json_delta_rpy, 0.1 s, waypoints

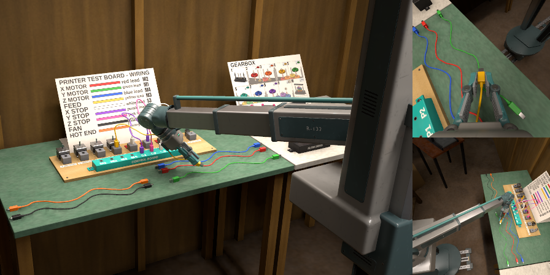R 697 208 862, -32 -62 -71, -82 56 -12, 15. Base. Camera -798 1046 1691, 79 -47 -40, -49 -87 4

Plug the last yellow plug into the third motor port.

{"arm": {"position": {"x": -7.1, "y": 47.7, "z": 12.0}, "rotation": {"roll": 5.6, "pitch": -7.5, "yaw": -18.4}, "grip": 0.08}, "base": {"forward": 0.3, "left": 0.2, "turn_left": 0.0}}
